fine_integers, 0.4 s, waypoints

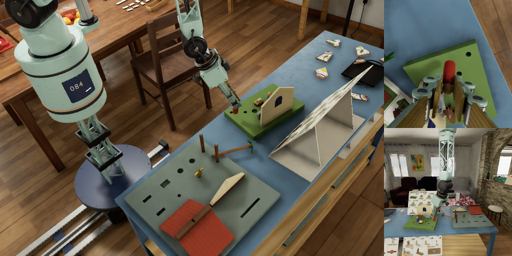R 668 411 131, 26 32 -91, -77 63 0, 20. Camera 1349 -369 1064, -55 43 -72, 70 71 -11
66765,41129,13063,-11710,24789,2602,2027

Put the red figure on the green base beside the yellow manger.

69824,49380,11660,-11194,24198,2851,0
